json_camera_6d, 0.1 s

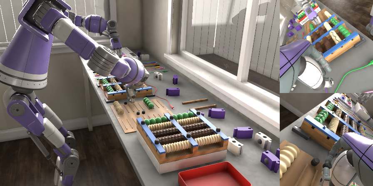R -49 46 1432, -1 91 42, -31 -40 86, 4, tips 18 33 106, 19 58 108, 7 45 63, -10 43 56. L -161 -223 1796, 3 92 39, -32 -36 88, 13, tips 15 -32 125, 21 -61 125, 4 -61 125, -12 -61 122. Base. Camera 611, -1 -92 -39
{"right": {"position": [-0.049, 0.046, 1.432], "rotation": [-0.950, 0.122, -0.289, -0.313, -0.405, 0.859], "gripper": 0.004, "thumb": [0.018, 0.033, 0.106], "index": [0.019, 0.058, 0.108], "middle": [0.007, 0.045, 0.063], "ring": [-0.010, 0.043, 0.056]}, "left": {"position": [-0.161, -0.223, 1.796], "rotation": [-0.946, 0.148, -0.288, -0.322, -0.359, 0.876], "gripper": 0.013, "thumb": [0.015, -0.032, 0.125], "index": [0.021, -0.061, 0.125], "middle": [0.004, -0.061, 0.125], "ring": [-0.012, -0.061, 0.122]}, "base": [0.000, 0.000, 0.000]}

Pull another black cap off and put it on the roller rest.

{"right": {"position": [-0.048, 0.051, 1.435], "rotation": [-0.948, 0.127, -0.291, -0.318, -0.398, 0.861], "gripper": 0.000, "thumb": [0.019, 0.041, 0.102], "index": [0.020, 0.048, 0.102], "middle": [0.007, 0.044, 0.063], "ring": [-0.010, 0.042, 0.056]}, "left": {"position": [-0.161, -0.223, 1.796], "rotation": [-0.946, 0.148, -0.287, -0.322, -0.359, 0.876], "gripper": 0.014, "thumb": [0.015, -0.033, 0.125], "index": [0.021, -0.061, 0.126], "middle": [0.004, -0.061, 0.125], "ring": [-0.012, -0.061, 0.122]}, "base": [0.000, 0.000, 0.000]}
